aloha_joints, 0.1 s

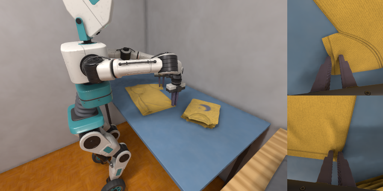R joints 95 32 -118 77 -79 66 -44, 540 -222 14, 0 0 -100, 100 -9 0, 11. L joints 84 -10 -116 24 -85 75 -90, 646 87 17, 16 21 -96, -81 59 0, 19. Torso joints 330. Base. Camera -30 -824 555, 41 77 -50, 87 -48 -4
[1.473, -0.169, -2.020, 0.418, -1.484, 1.302, -1.570, 0.15, 1.662, 0.562, -2.066, 1.344, -1.376, 1.156, -0.760, 0.09, 0.330, 0.000, 0.000, 0.000]

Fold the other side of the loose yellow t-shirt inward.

[1.468, -0.164, -2.024, 0.428, -1.486, 1.294, -1.562, 0.08, 1.655, 0.559, -2.066, 1.334, -1.375, 1.153, -0.765, 0.05, 0.329, 0.000, 0.000, 0.000]
